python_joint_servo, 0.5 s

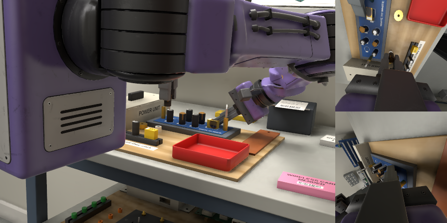R joints 89 26 71 59 -6 -70 21, 610 -42 39, -9 77 -63, 7 -62 -78, 0. L joints 121 19 60 93 -36 -85 3, 495 44 110, 1 0 -100, -99 -11 -1, 16. Torso joints 681. Base. Camera -258 -519 288, 78 58 -23, 61 -79 5
right.servo_j([1.554, 0.452, 1.233, 1.028, -0.106, -1.227, 0.367])
right.gripper.move(0.000)
left.servo_j([2.106, 0.326, 1.050, 1.625, -0.637, -1.484, 0.051])
left.gripper.move(0.016)
torso.move(0.681)
base.move(0.000, 0.000, 0.000)

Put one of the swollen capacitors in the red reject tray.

right.servo_j([1.543, 0.436, 1.222, 1.011, -0.120, -1.221, 0.362])
left.servo_j([2.081, -0.029, 1.124, 1.463, -0.558, -1.457, 0.225])
left.gripper.move(0.000)
torso.move(0.679)
